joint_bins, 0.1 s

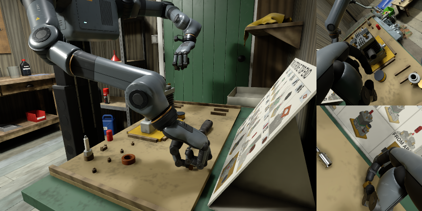R joints 33 26 -32 52 47 -37 -11, 680 -255 19, 0 0 -100, 93 37 0, 0, tips 17 34 107, 25 56 109, 6 44 69, -13 40 61. L joints 51 85 -69 124 111 -43 -53, 440 189 215, 0 0 -100, -4 100 0, 2, tips 18 -33 107, 25 -60 109, 6 -43 75, -13 -40 67. Torso joints 800. Base. Camera 848 -650 301, -53 81 -26, 84 54 -5

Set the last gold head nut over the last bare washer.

128 128 128 128 128 128 128 2 128 128 128 128 128 128 128 128 127 128 128 127 128 128 128 128 128 128 128 7 128 128 128 128 128 128 128 128 128 128 128 128 128 128 128 128
